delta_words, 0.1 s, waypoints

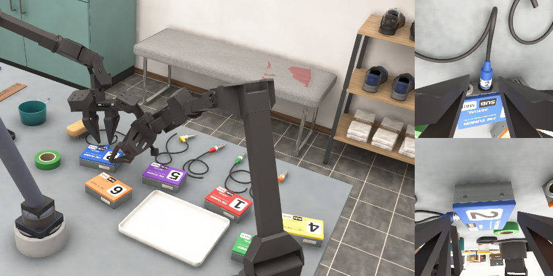R -160 702 1021, -69 71 17, -24 0 -97, 66. L -207 711 1086, 15 93 -32, 94 -24 -24, 29. Camera 748, 5 53 85, 100 -9 0

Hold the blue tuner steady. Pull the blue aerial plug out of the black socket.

R left 20 down 21 away 4 tipaway 0 L right 4 down 15 near 3 ccw 1
